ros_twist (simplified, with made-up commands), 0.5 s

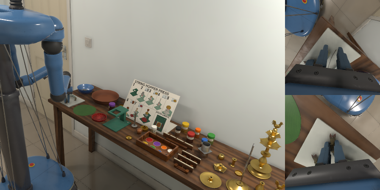R 388 19 24, 0 0 -100, -63 78 0, 15. L 412 148 61, 5 -10 -99, 93 38 0, 28. Base. Camera -865 -1332 965, 80 42 -43, 50 -86 9

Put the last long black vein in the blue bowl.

right_twist: {linear: {x: 0.000, y: 0.000, z: 0.000}, angular: {x: 0.00, y: 0.00, z: 0.00}}
right_gripper: {position: 0.014}
left_twist: {linear: {x: 0.044, y: -0.020, z: -0.029}, angular: {x: -0.03, y: 0.01, z: -0.34}}
left_gripper: {position: 0.025}
cmd_vel: {linear: {x: 0.000, y: 0.000}, angular: {z: 0.000}}
